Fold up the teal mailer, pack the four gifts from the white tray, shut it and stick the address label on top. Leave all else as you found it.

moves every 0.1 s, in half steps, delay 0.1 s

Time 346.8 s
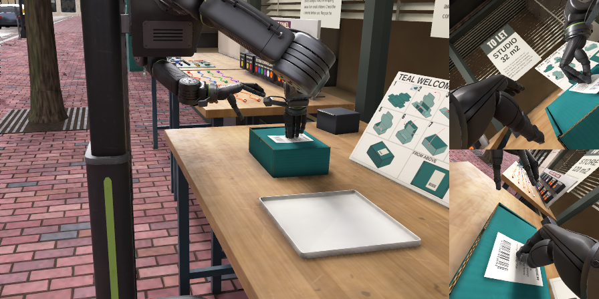C517 R548588577502599514510486598000t510538603i517540605m503542605r490542602l477544592e539526477 L522573612575566505435576495081t512510603i518413605m504411605r489410602l477415587e433535667

R433482484t504513495i500493497 L492482561501504497500
R431498483i500493497 L492488535
R454514486
R480520494t503507498i499497499m501497499
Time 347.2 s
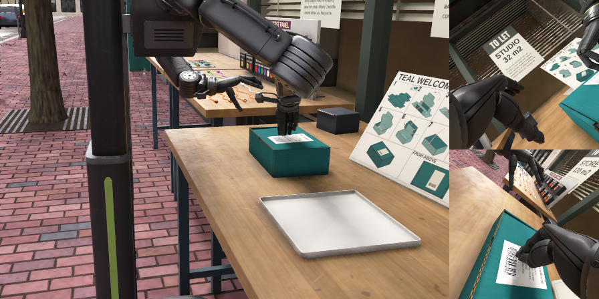C517 R541586576502599514510486598000t510538603i518539604m503542605r490542602l477544592e536528474 L521570624576565503436576497081t512511603i518412605m504411605r489410602l477415587e436522676

R495522498i499498499
R498516501t503506498m500497499
R497506499t503503499i499499500m500498499
R499496498t503505498i499498499m500498499
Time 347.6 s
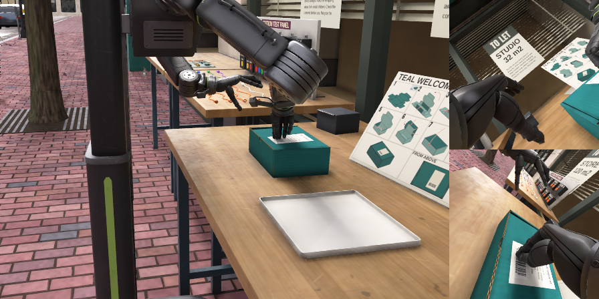C517 R538588575502599514510486598000t511538604i518540605m504542605r490542602l477544592e535530474 L521569625576564503436576497081t512511603i518412605m504411605r489410602l477414587e436521677

R499480498t503504498r500501500
R499454494t502492502i500509502m500510502r499511503l497510502
R500432485500504500500t502470504i502528504m499526504r499529504l496528501e510466478
R502430462502510499500t501456500i502544501m499542501r499539501l499538496e497460455
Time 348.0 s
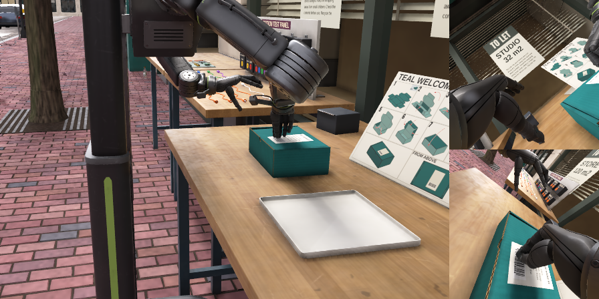C517 R539586575502599514510486598000t510536604i517541605m503543606r489545603l476546593e535529473 L521569625576564503436576497081t512511603i518412605m504411605r489410602l477414587e436521677

R508440435504516498500t501461497i500537499m500533499r501536497
R513448404506524499500i499525495m501519497r501522496
R518454380508530499500m501510497l502507496
R520456366510534498500l501506496
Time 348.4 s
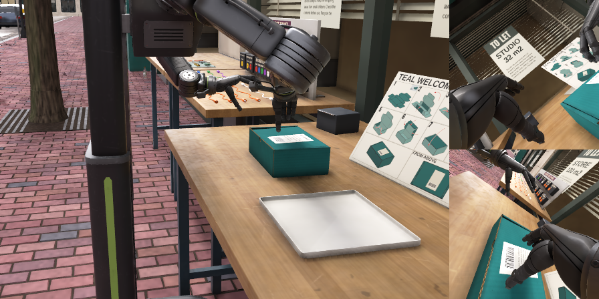C517 R540576567503599515517484597078t512493604i518583606m503583607r489587603l475582589e533523464 L521569625576564503436577497081t512510603i518412605m504411605r489410602l477414587e436521677

R519458359509536496500m500504499 L499498498
R519458359509536496500
R518458362507536497500
R518460371507532497500
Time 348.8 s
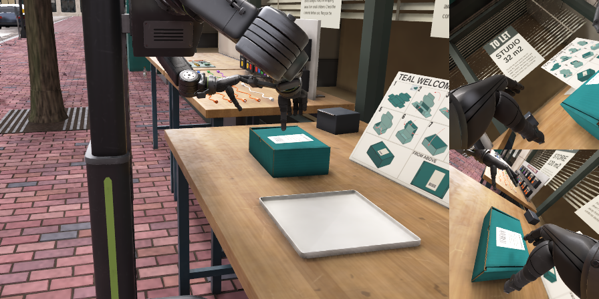C517 R543569546508598519535479591080t512490603i518585605m503589605r489590602l477585587e518513445 L521569625576564503436577498081t512510603i518412605m504411605r489410602l477413586e436521677

R516466385505530498500
R512474411505522498500
R508480435504516498500
R504488461502510499500
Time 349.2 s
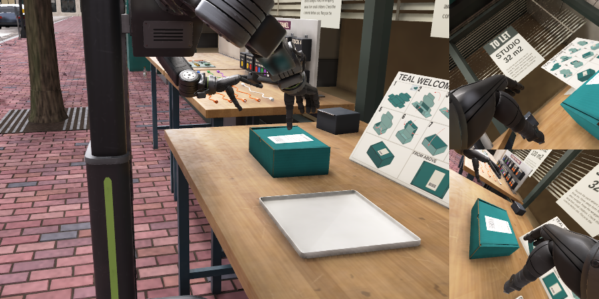C517 R546564528513597521549475583080t512489603i518586605m503589605r489590602l477585587e503500435 L521569625576564503436577498081t512511603i518412605m504411605r489410602l477413586e436521677

hold
hold
hold
hold
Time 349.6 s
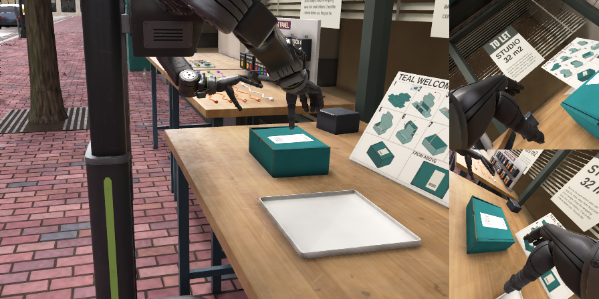C517 R547562523514597522553474581080t512489603i518586605m503589605r489590602l477585587e499496433 L521569625576564503436577498081t512511603i518412605m504411605r489410602l477413586e436521677

hold
hold
L497500499
hold
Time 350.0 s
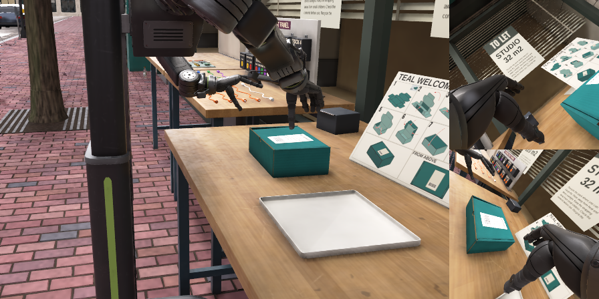C517 R547562523514597522553474581080t512489603i518586605m503589605r489590602l477586587e499496433 L521569625576564503436576498081t512511603i518412605m504411605r489410602l477413586e436521677

hold
hold
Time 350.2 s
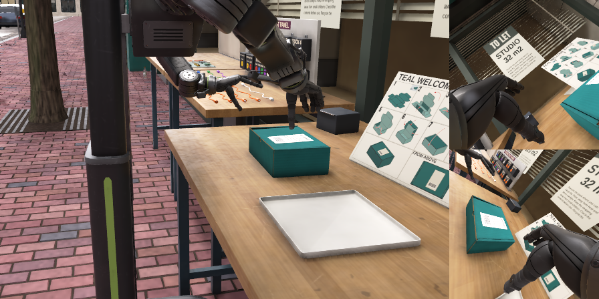C517 R547562523514597522553474581080t512489603i518586605m503589605r489590602l477586587e499496433 L521569624576564503436577498081t512511603i518412605m504411605r489410602l477413586e436521677

hold
hold
hold
hold
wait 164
done
